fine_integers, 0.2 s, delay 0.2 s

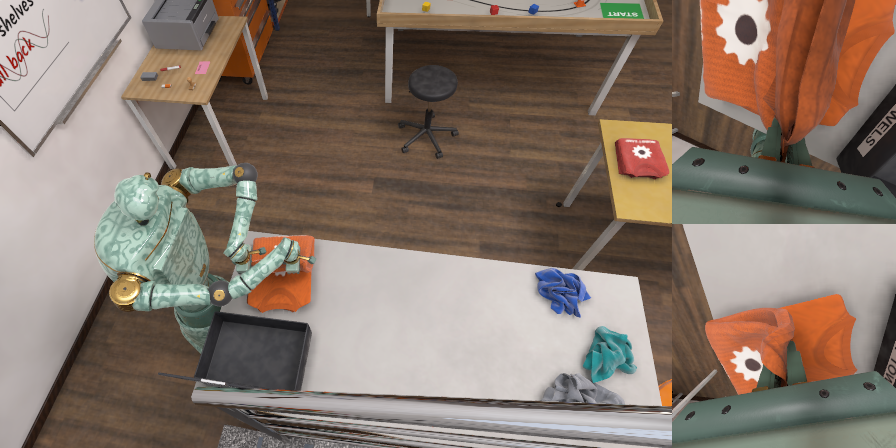R 564 63 166, -2 14 -99, 16 -98 -14, 9. L 366 34 170, -3 15 -99, 17 -97 -15, 9. Base. Camera 1005 -672 1766, -17 51 -85, 98 18 -9
56359,6294,16614,-29881,-2381,68,903,36614,3449,16974,-29756,-2648,252,926,0,0,0

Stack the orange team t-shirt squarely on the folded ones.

57034,2561,12293,-29111,-2300,139,595,37264,-133,12765,-28977,-2650,239,524,-7,12,0
